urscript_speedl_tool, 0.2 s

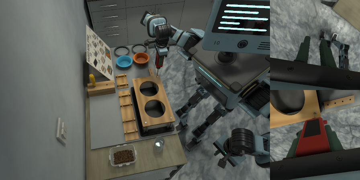R 138 745 765, 0 100 -1, -18 1 98, 42. L 370 806 206, 0 100 0, -52 0 85, 22. Base. Camera 1858, -1 81 59, 100 2 0

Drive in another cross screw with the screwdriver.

speedl(in_tool([0.001, -0.001, 0.005, 0.06, 0.05, 0.00]), a=5) # right
rq_move(181) # right
speedl(in_tool([0.000, 0.000, 0.000, 0.00, 0.00, 0.00]), a=5) # left
rq_move(205) # left
set_base([0.000, 0.000, 0.00])
